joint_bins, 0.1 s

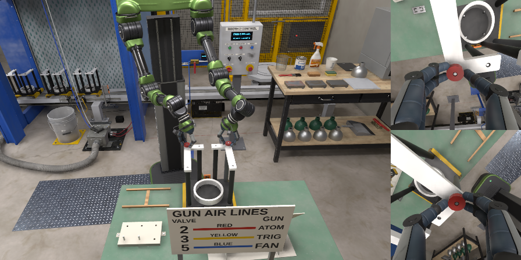R joints -19 28 80 11 -69 164, 658 -3 344, 0 0 -100, -82 -57 0, 26, tips 0 -22 145, 12 21 146, -12 21 147. L joints 5 48 44 36 -111 67, 698 216 344, 0 0 -100, -43 -90 0, 25, tips 0 22 145, 12 -20 146, -12 -21 146. Torso joints 835. Base. Camera 1797 -203 1221, -81 17 -56, 22 97 -2

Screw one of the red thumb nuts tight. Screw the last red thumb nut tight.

132 131 123 152 117 89 59 128 128 128 128 128 128 128 128 128 130 119 144 135 143 161 58 128 128 128 128 128 128 128 128 128 128 128 128 128
